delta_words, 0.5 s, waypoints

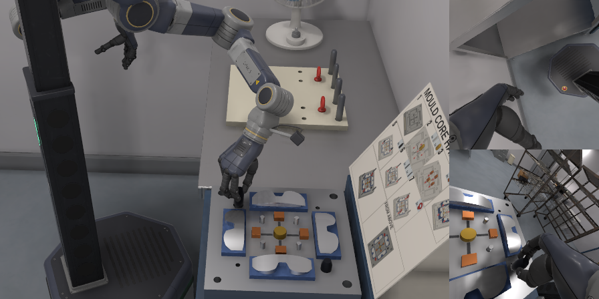R 48 995 1103, -2 100 0, -73 -1 -68, 16, tips 14 31 124, 24 61 125, 6 62 125, -10 43 56, -22 42 51. L -355 1024 1782, -67 73 -13, -65 -66 -37, 96, tips 15 12 123, 21 -106 124, 4 -106 125, -13 -107 122, -28 -104 102. Base. Camera 1087, 1 62 79, 100 -1 0

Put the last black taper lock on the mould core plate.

R down 7 close 15t503518494i498491497m500492497r500499500l500500500 L right 0 B500500500
